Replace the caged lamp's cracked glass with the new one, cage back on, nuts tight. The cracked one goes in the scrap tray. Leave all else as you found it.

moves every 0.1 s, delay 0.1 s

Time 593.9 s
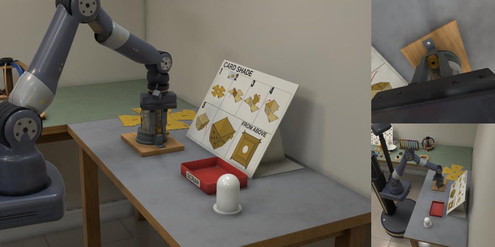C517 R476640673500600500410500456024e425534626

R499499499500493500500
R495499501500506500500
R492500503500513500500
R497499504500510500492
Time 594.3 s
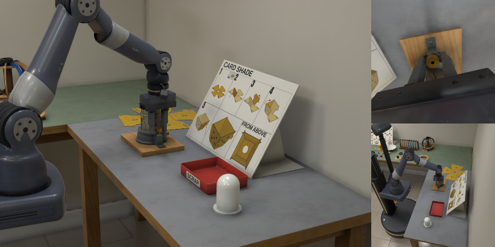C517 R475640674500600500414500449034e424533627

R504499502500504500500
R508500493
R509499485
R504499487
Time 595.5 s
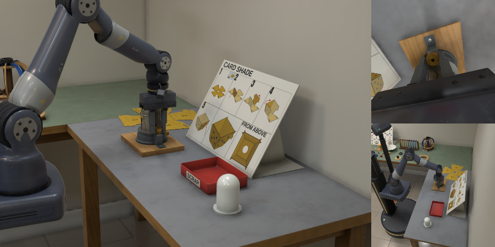C517 R476640673500600500411500455027e425534626

R496499493
R490499504
R488499512
R492499512
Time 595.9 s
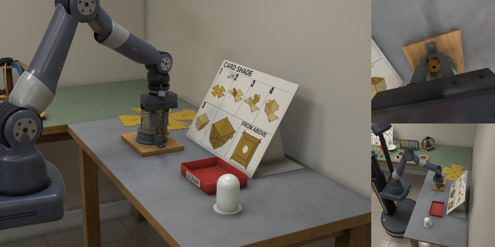C517 R476640672501600500411501455028e424533626

R500500504
R506500493
R509499486
R504499487
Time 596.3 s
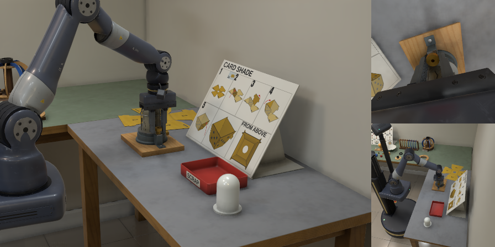C517 R476640673500600500411500455027e425534626

R496499493
R490499504
R488499512
R492499511
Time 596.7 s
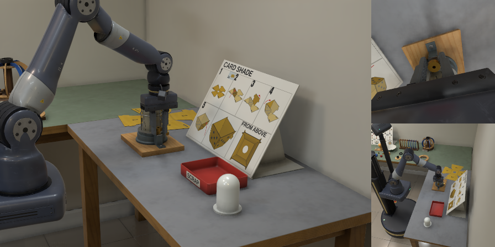C517 R476640672501600500411501455027e424533626

R500500504
R506500494
R509499486
R504499486
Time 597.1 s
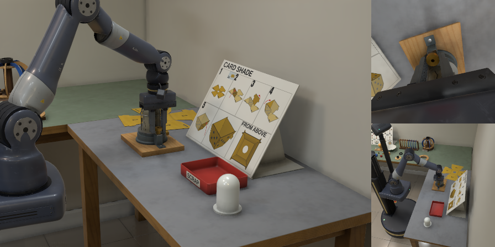C517 R476640673500600500411500455027e425534626

R496499493
R490499505
R488499513
R492500512
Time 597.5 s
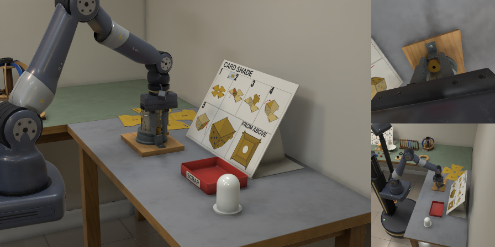C517 R476640672501600500411501455027e424533626

R500500504
R506500493
R509499486
R504499487
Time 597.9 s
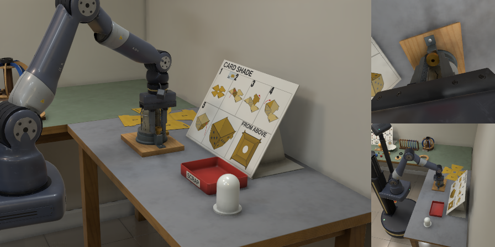C517 R476640673500600500411500455027e425534626

R496499493
R490499504
R488500512
R492500511
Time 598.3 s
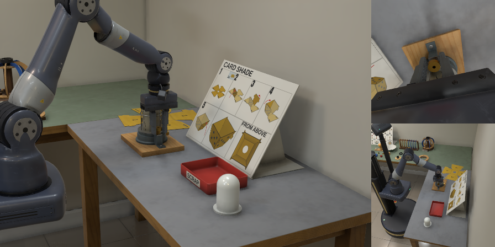C517 R476640672501600500411501455027e424533626

R500500504
R506500494
R509499486
R504499486
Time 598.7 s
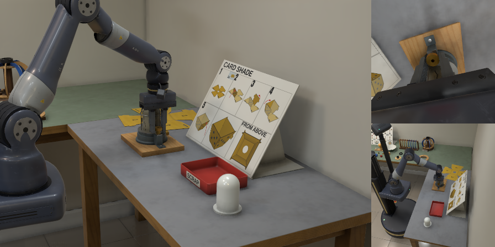C517 R476640673500600500411500455027e425534626

R496499494
R490499505
R488499513
R492499512
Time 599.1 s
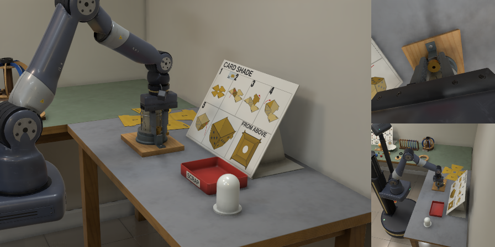C517 R476640672501600500411501455027e424533626

R500500504
R507500493
R509499486
R504499487
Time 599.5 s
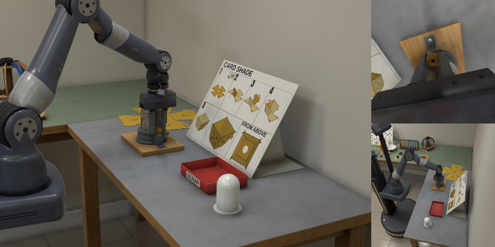C517 R476640673500600500411500455027e425534626

R496499493
R490499504
R488499512
R492499512
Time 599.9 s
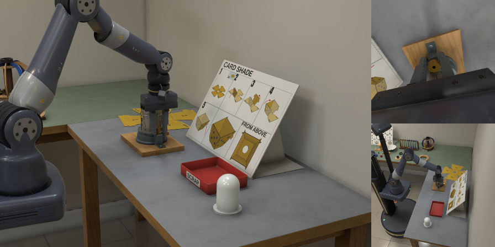C517 R476640672501600500411501455027e424533626

R500499504
R506499494
R509499486
R504499486
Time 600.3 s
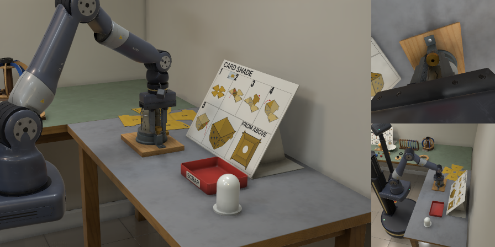C517 R476640673500600500411500455027e425533626

R497499493
R491500505
R488500513
R490500510
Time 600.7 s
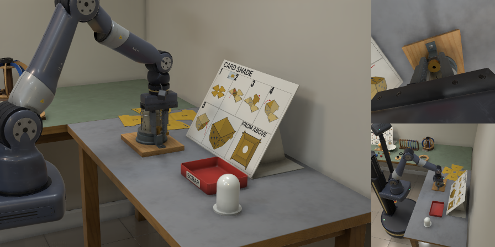C517 R476640672501600500411501455027e424533626

R493500503
hold
hold
hold
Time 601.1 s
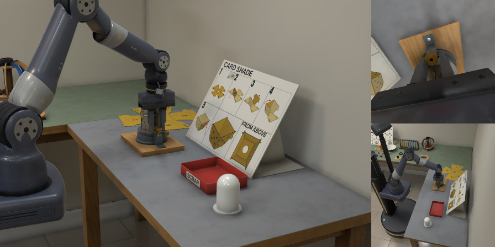C517 R475640675501600500411501455027e423533627

R499500499
R503500499
R507500493
R509499486
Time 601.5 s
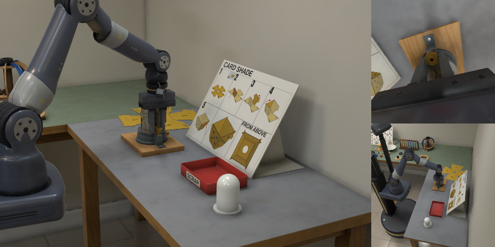C517 R476640674500600500411500455027e425534627

R504499486
R496499493
R490499504
R488499512
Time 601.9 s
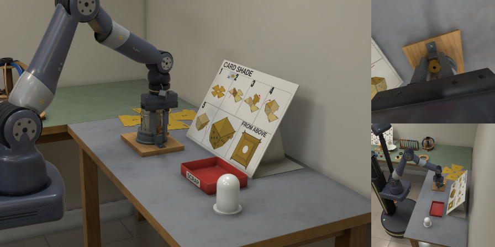C517 R477640671501600500411501455027e424533625

R492499512
R500499505
R506500494
R509500486
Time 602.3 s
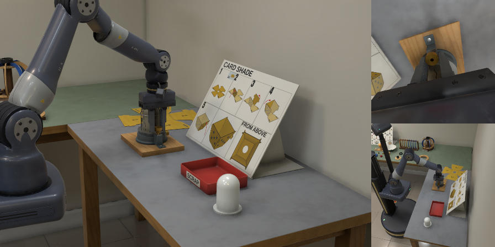C517 R476640674500600500411500455027e424534626

R504499486
R496499493
R490499505
R488500513
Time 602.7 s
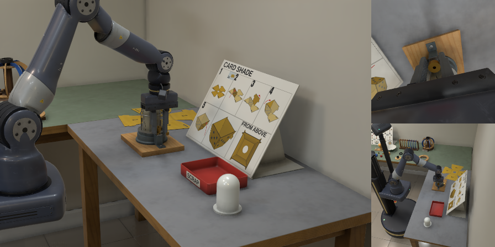C517 R477640671501600500411501455027e424533625

R492500512
R500500504
R506500494
R509499486
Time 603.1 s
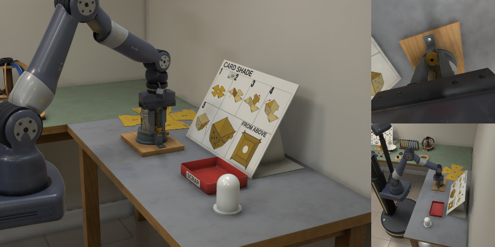C517 R475640674500600500411500455027e424534627

R504499486
R496499493
R490499504
R488499513
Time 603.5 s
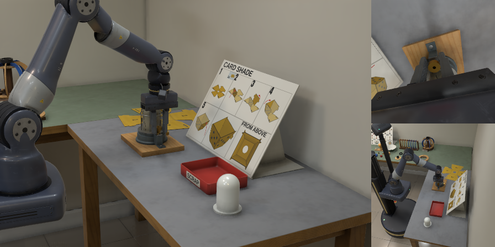C517 R477640671501600500411501455027e424533625

R492499512
R500500504
R507500494
R509499486
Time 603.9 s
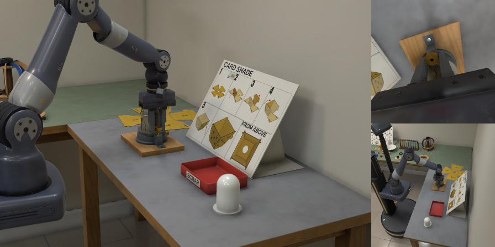C517 R476640674500600500411500455027e424534627

R504499486
R496499493
R490499504
R488500513
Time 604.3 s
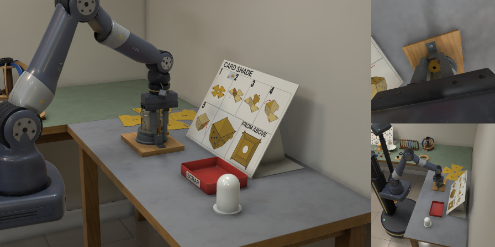C517 R477639671501600500411501455027e424533625

R492500512
R500500505
R506500494
R509499485
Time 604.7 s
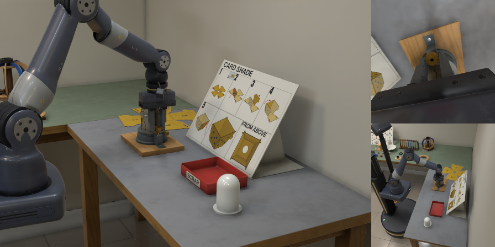C517 R476640674500600500411500455027e424534627

R504499486
R496499493
R490499505
R488499513
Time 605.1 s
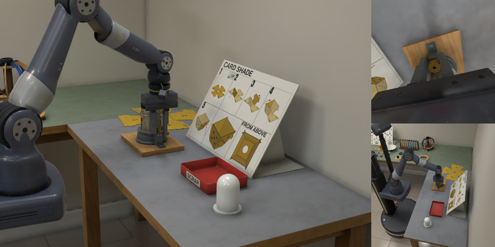C517 R477639671501600500411501455027e424533625

R493499511
R501500504
R507500493
R509499485
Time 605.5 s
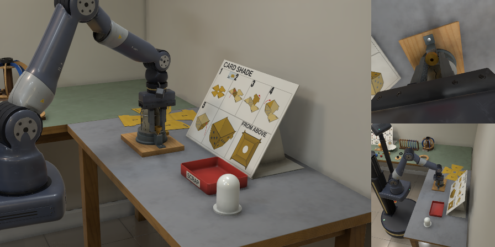C517 R476640674500600500411500455026e424534626

R503499486
R495499493
R494499502
R495500508
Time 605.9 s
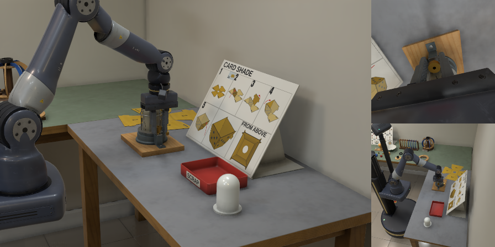C517 R477639670501600500411501455027e424533625

R496500506500500501493
hold
hold
hold
